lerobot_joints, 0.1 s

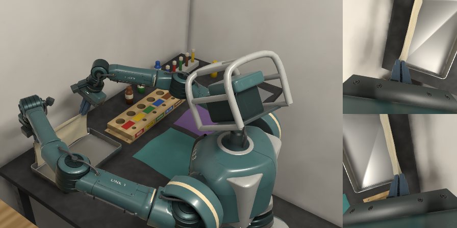R joints 99 6 -87 40 -90 76 -56, 680 -45 152, 33 19 -92, 94 -2 34, 2. L joints 102 21 -97 46 -77 73 -69, 688 171 155, 33 -21 -92, -94 2 -34, 2. Torso joints 294. Base. Camera -256 798 1031, 43 -69 -58, -83 -55 4
{"right_j1.pos": 98.6, "right_j2.pos": 5.6, "right_j3.pos": -86.9, "right_j4.pos": 40.3, "right_j5.pos": -89.5, "right_j6.pos": 76.4, "right_j7.pos": -55.8, "right_grip.pos": 2, "left_j1.pos": 102.2, "left_j2.pos": 21.1, "left_j3.pos": -96.5, "left_j4.pos": 45.9, "left_j5.pos": -77.1, "left_j6.pos": 73.3, "left_j7.pos": -68.9, "left_grip.pos": 2, "t1.pos": 294.0, "forward.pos": 0.0, "left.pos": 0.0, "turn_left.pos": 0.0}

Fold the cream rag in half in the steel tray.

{"right_j1.pos": 98.6, "right_j2.pos": 5.6, "right_j3.pos": -86.9, "right_j4.pos": 40.4, "right_j5.pos": -89.6, "right_j6.pos": 76.4, "right_j7.pos": -55.7, "right_grip.pos": 0, "left_j1.pos": 102.2, "left_j2.pos": 21.2, "left_j3.pos": -96.5, "left_j4.pos": 46.1, "left_j5.pos": -77.1, "left_j6.pos": 73.3, "left_j7.pos": -68.8, "left_grip.pos": 0, "t1.pos": 294.0, "forward.pos": -0.1, "left.pos": -0.1, "turn_left.pos": 0.0}
